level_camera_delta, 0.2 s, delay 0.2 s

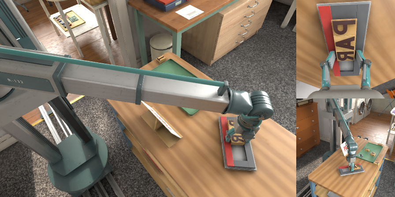R 291 727 335, 0 100 0, 99 0 -11, 61. Camera 761, -7 79 61, 100 9 0

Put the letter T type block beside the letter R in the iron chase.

R500487500500500500505
